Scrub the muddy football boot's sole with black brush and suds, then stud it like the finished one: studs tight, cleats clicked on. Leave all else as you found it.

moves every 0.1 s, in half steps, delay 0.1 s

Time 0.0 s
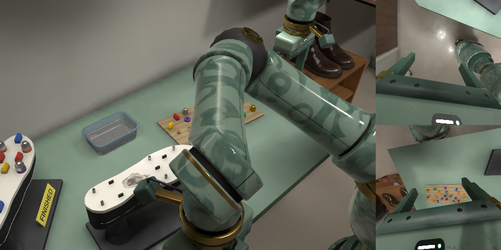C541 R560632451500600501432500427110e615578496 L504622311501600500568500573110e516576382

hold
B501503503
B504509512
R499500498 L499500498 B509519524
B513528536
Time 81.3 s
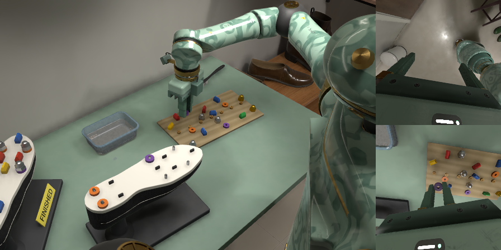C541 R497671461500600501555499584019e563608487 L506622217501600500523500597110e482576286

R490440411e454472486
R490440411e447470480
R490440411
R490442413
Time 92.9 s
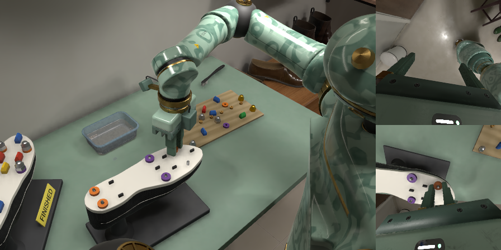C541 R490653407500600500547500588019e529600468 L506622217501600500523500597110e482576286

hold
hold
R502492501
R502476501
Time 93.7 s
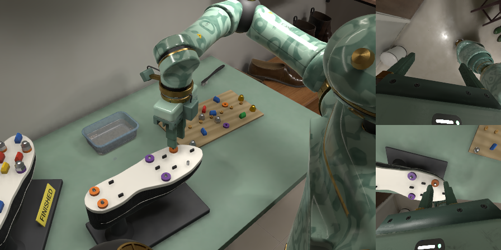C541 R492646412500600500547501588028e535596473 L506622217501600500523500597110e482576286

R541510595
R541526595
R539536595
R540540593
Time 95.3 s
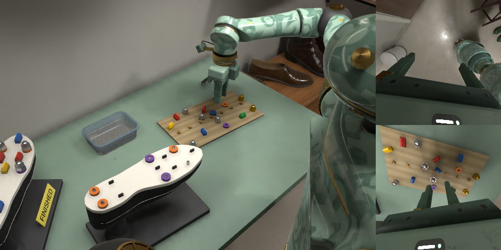C541 R526676489500600499547501588031e598612487 L506622217501600500523500597110e482576286

R526544560
R514538535
R503526511
R501512502
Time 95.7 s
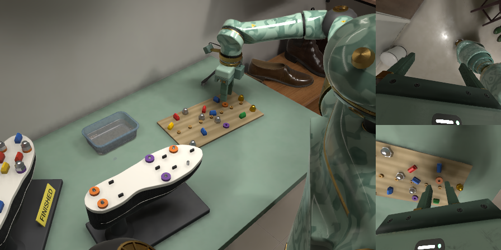C541 R531685500500600499547500588031e599612487 L506622218501600500523500597110e482576286

hold
hold
hold
hold
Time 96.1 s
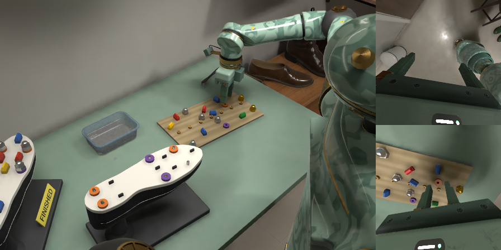C541 R531686500500600500547500588031e599612487 L506622218501600500523500597110e482576286

hold
R499498498
hold
hold
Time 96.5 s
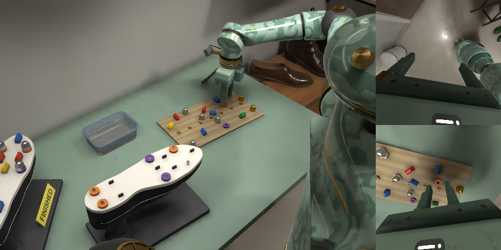C541 R531686500500600500547500588031e599612487 L506622218501600500523500597110e482576286

hold
R500512500
R500524500
R500530500
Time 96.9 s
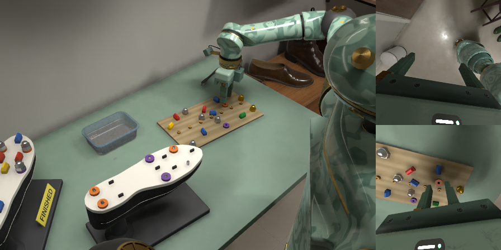C541 R531688500500600500547500588031e598612487 L506622217501600500523500597110e482576286

R502528499
R502516499
hold
hold
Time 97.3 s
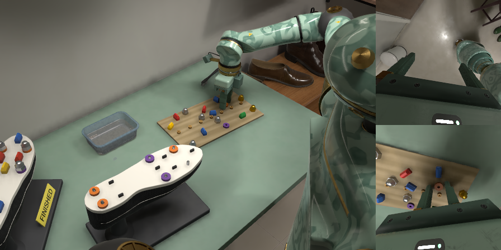C541 R531692500500600500547500588031e597612487 L506622218501600500523500597110e482576286

R500500500502500501468
hold
hold
hold
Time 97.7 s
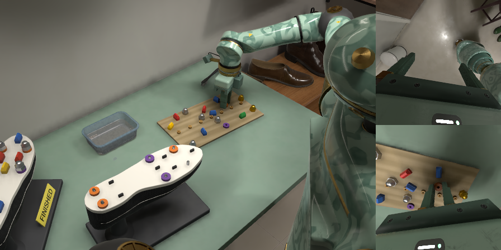C541 R531692500500600501547499588019e597612487 L506622217501600500523500597110e482576286

hold
hold
hold
hold
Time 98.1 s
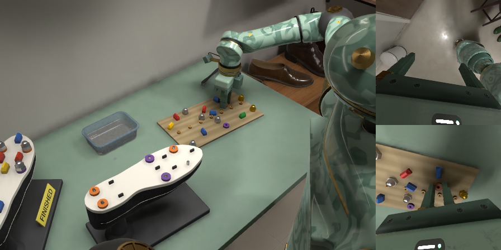C541 R531692500500600501547499588019e597612487 L506622217501600500523500597110e482576286

R501500502
hold
hold
hold
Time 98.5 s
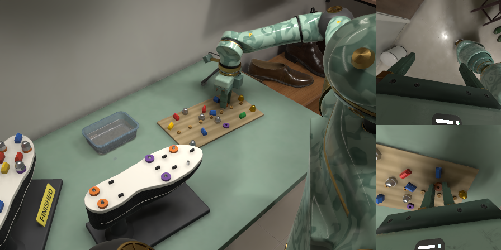C541 R531692500500600500547499588019e597612487 L506622217501600500523500597110e482576286

R500482500
R499464496
R493444471
R486436445
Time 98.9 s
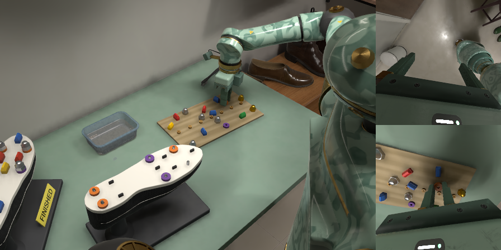C541 R531688499500600501547499588019e599612487 L506622218501600500523500597110e482576286

R477438422
R473448406498500499500
R470452399
R470452399
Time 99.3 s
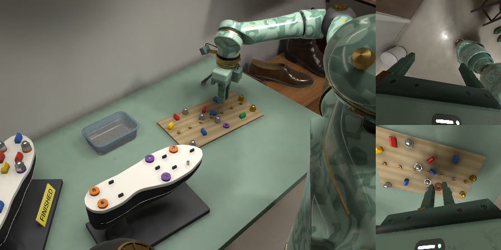C541 R525675482500600501547499588019e596611488 L506622217501600500523500597110e482576286

R470452399
R469450397
R470452399
R470452399e419478502
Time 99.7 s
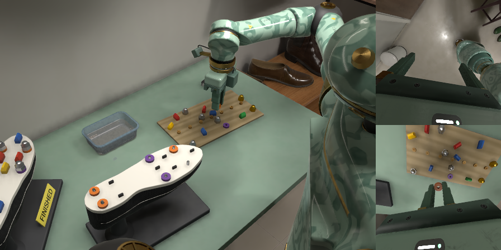C541 R519665461499600501547499588019e583610489 L506622218501600500523500597110e482576286

R470452399e409474493
R470450399499500498500
R471452397
R470452399
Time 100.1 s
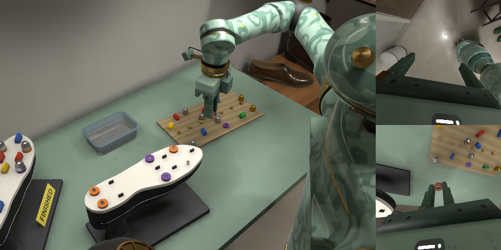C541 R512655440500600501547499588019e563605487 L506622217501600500523500597110e482576286

R468452399
R469456397
R469472395
R468488392
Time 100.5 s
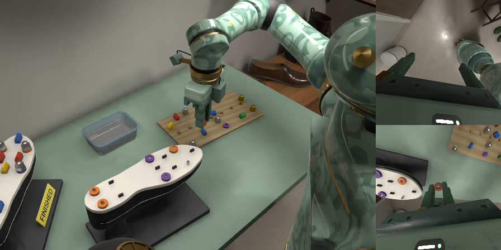C541 R505645419500600501547499588019e541600477 L506622218501600500523500597110e482576286

R469500395e409492431
R473508406
R482518435
R490526466
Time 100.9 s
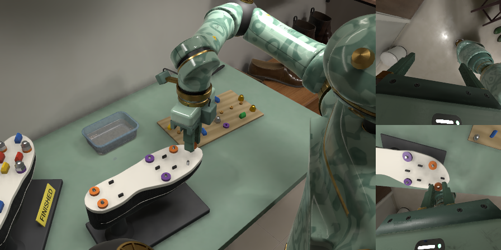C541 R499646398500600501547499588019e524599464 L506622217501600500523500597110e482576286

R497520489
hold
hold
hold
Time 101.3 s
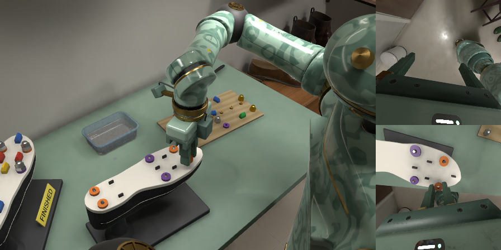C541 R498649396500600500547500588019e523601463 L506622218501600500523500597110e482576286

R499502502
R499506502
R499508502
R500508500
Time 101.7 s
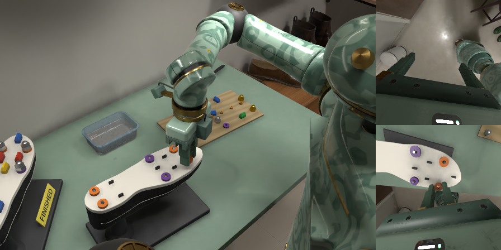C541 R498650396500600500547500588019e523602463 L506622217501600500523500597110e482576286

R500508500
R502510501
R502510501
R500508500
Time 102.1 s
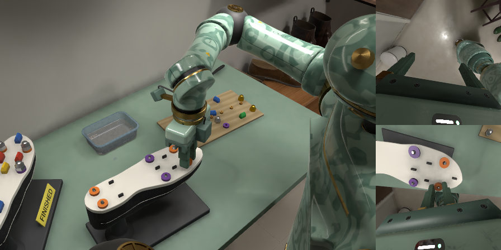C541 R498652396500600500547500588019e523603463 L506622217501600500523500597110e482576286

R500506500
hold
hold
R502502501500500500510
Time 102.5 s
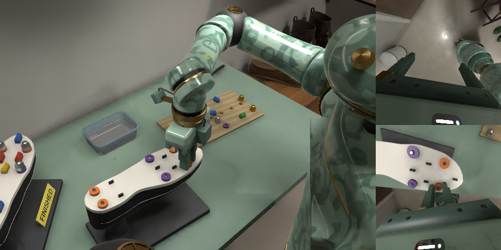C541 R498653396500600500547500588019e523603463 L506622217501600500523500597110e482576286

R502502501500500500509
hold
hold
R501488498
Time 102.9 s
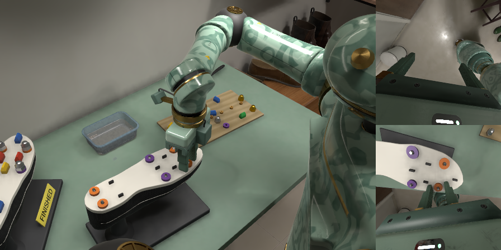C541 R498653396500600500547500588028e523603463 L506622217501600500523500597110e482576286

R500472500
R509462515500494500500
R523458539500482500500
R539468566500472500500
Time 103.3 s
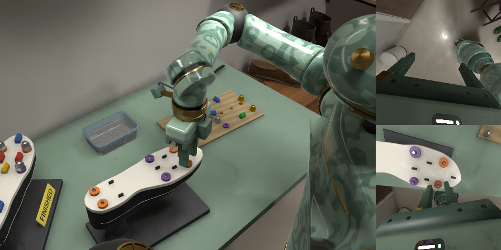C541 R499648398500600500544500590028e527599466 L506622217501600500523500597110e482576286

R548484585500466500500
R551500590500462500500
R551512590500460500500
R549524589502460501500
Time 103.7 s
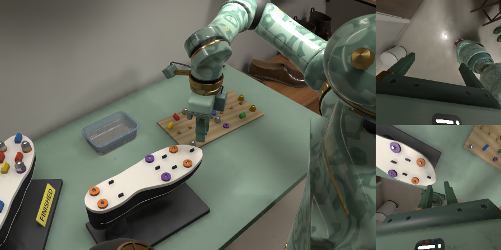C541 R509645415499600500520501598028e546599480 L506622218501600500523500597110e482576286

R549534589502460499500
R550540587501460498500
R550542587500460500500
R550540587502460501500
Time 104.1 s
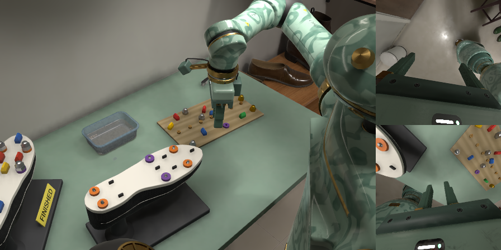C541 R519652433500600499491501600028e570604488 L506622217501600500523500597110e482576286

R548540587502460501500
R548540587502460501500
R548542587502460501500
R548540587502462501500
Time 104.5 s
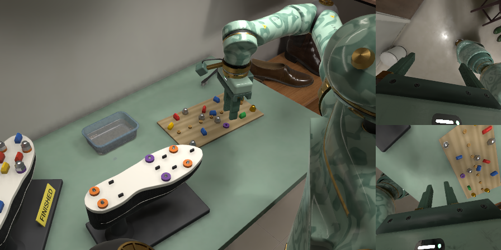C541 R529661452499600499463500593028e594610488 L506622217501600500523500597110e482576286

R548540587502462501500
R546540586502460499500e578512477
R548540587502460499500e569510474
R548540587502460501500e563506473
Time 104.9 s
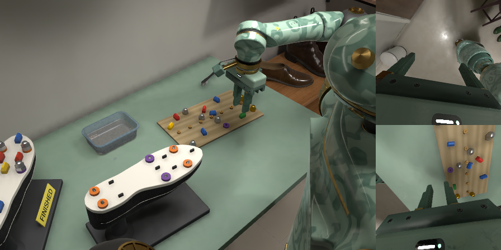C541 R539670469500600500438500578028e612613483 L506622217501600500523500597110e482576286

R548540587502460501500e550502476
R546542584502460501500
R543546579502464501500
R533544562502472501500
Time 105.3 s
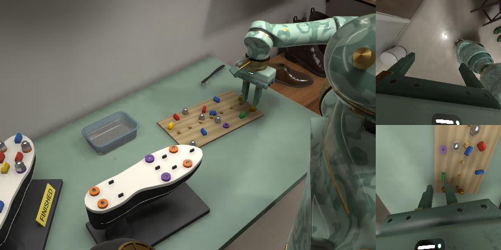C541 R550679487500600500418500558028e621613478 L506622218501600500523500597110e482576286

R519542538502482501500
R508530517
hold
R500502500500500500500
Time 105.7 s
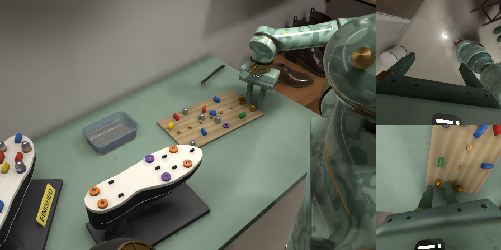C541 R553686494500600500412500548028e621612478 L506622218501600500523500597110e482576286

hold
hold
R501510498
R499520498
